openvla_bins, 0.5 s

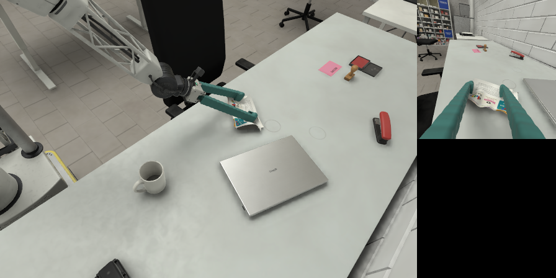R 161 -144 1069, 77 13 62, 33 76 -56, 109. Camera 1535, 4 -61 -79

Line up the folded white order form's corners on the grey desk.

129 127 129 107 80 163 146
